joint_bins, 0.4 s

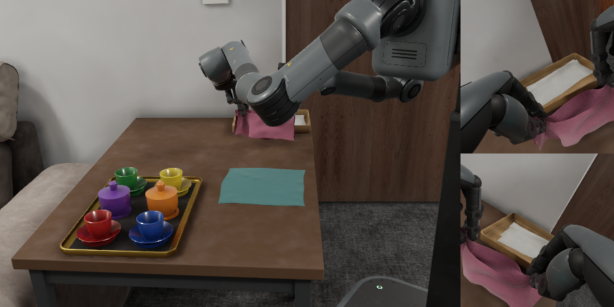R joints 16 7 -64 108 -30 -114 112, 434 8 110, 27 8 -96, 61 -78 10, 0, tips 15 39 121, 24 50 125, 6 51 121, -14 43 56. L joints 29 44 -35 104 80 -62 -17, 541 83 109, -17 -21 -96, -50 86 -10, 0, tips 15 -39 123, 24 -52 125, 6 -56 122, -14 -43 56. Torso joints 659. Base. Camera -337 1290 584, 57 -73 -38, -80 -60 -4

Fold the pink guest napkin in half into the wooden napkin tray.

121 140 136 132 128 136 129 0 128 128 128 128 128 128 128 128 128 128 128 128 143 109 116 106 124 129 123 0 128 128 128 128 128 128 128 128 128 128 128 128 128 128 128 128
